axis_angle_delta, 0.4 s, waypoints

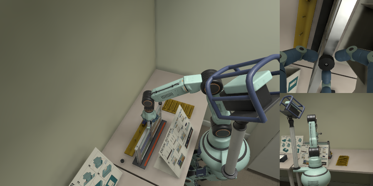R 410 57 248, 0 0 -100, -92 38 0, 34, tips 0 -25 132, 22 12 132, -22 13 133. Base. Camera 213 721 1266, 24 -65 -72, -96 -27 -8

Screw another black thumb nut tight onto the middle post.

position: 0.0 0.0 0.0; gripper: 2.8; thumb: 0.0 0.5 0.0; index: -0.4 -0.2 0.0; middle: 0.4 -0.2 0.0
base: 0.0 0.0 0.0
